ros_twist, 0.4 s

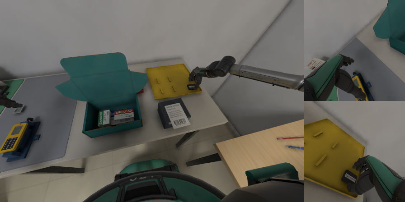R 538 -343 37, 0 1 -100, 100 -1 0, 52, tips 15 14 124, 21 80 125, 4 82 125, -13 82 122, -27 84 109. L 357 442 151, 0 0 -100, -100 0 0, 96, tips 15 12 123, 21 -106 124, 4 -106 125, -13 -107 122, -28 -104 102. Base. Head -9 47. Camera 136 -13 474, 57 -11 -81, -16 -99 2

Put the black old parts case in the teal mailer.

right_twist: {linear: {x: 0.001, y: -0.001, z: -0.051}, angular: {x: 0.00, y: 0.00, z: 0.00}}
right_gripper: {position: 0.054}
right_thumb: {thumb_x: 0.000, thumb_y: -0.001, thumb_z: 0.000}
right_index: {index_x: 0.000, index_y: 0.000, index_z: 0.000}
right_middle: {middle_x: 0.000, middle_y: 0.000, middle_z: 0.000}
right_ring: {ring_x: 0.000, ring_y: 0.000, ring_z: 0.000}
right_little: {little_x: 0.000, little_y: 0.000, little_z: 0.000}
left_twist: {linear: {x: 0.000, y: 0.000, z: 0.000}, angular: {x: 0.00, y: 0.00, z: 0.00}}
left_gripper: {position: 0.096}
left_thumb: {thumb_x: 0.000, thumb_y: 0.000, thumb_z: 0.000}
left_index: {index_x: 0.000, index_y: 0.000, index_z: 0.000}
left_middle: {middle_x: 0.000, middle_y: 0.000, middle_z: 0.000}
left_ring: {ring_x: 0.000, ring_y: 0.000, ring_z: 0.000}
left_little: {little_x: 0.000, little_y: 0.000, little_z: 0.000}
cmd_vel: {linear: {x: 0.000, y: 0.000}, angular: {z: 0.000}}
head: {pan: 0.00, tilt: 0.00}
